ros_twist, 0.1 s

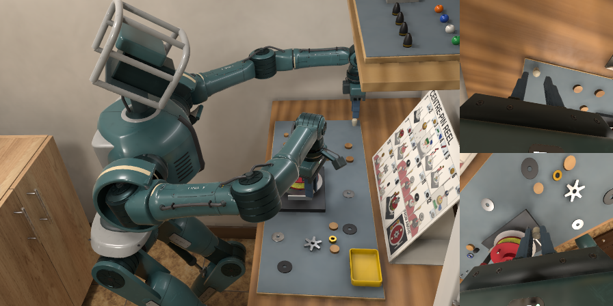R 451 -7 105, 0 0 -100, -39 -92 0, 16. L 599 430 69, 0 -1 -100, 1 -100 1, 33. Base. Camera 452 -965 976, -17 78 -60, 99 13 -11

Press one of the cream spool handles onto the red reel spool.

right_twist: {linear: {x: 0.019, y: 0.194, z: 0.092}, angular: {x: -0.02, y: 0.02, z: 0.46}}
right_gripper: {position: 0.009}
left_twist: {linear: {x: 0.000, y: 0.000, z: 0.000}, angular: {x: 0.00, y: 0.00, z: 0.00}}
left_gripper: {position: 0.033}
cmd_vel: {linear: {x: 0.000, y: 0.000}, angular: {z: 0.00}}
